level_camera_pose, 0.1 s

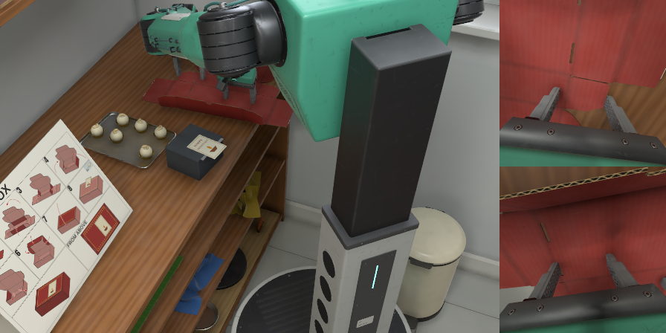R -38 1164 1529, 6 98 21, -96 0 28, 75. L -198 1166 1657, 3 100 -1, -96 4 28, 73. Base. Camera 1999, 0 69 72, 100 1 0
R491791632506598521404500528075 L451791664503600499404504528073 B500500500

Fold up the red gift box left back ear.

R491794632505598521404500527075 L451790664507600497404508528072
